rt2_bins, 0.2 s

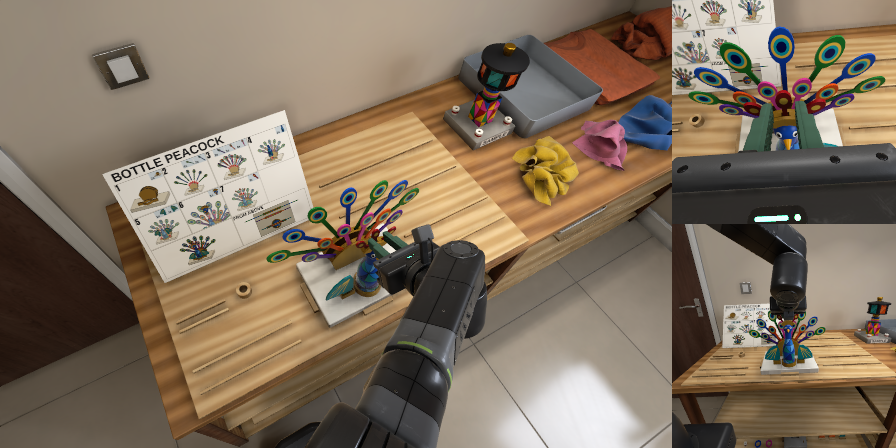R 402 -306 269, 87 -1 -50, -1 -100 1, 23. Base. Camera 112 -36 944, 46 -27 -85, -48 -88 2

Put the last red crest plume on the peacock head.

0 109 128 139 128 126 126 109 128 128 128
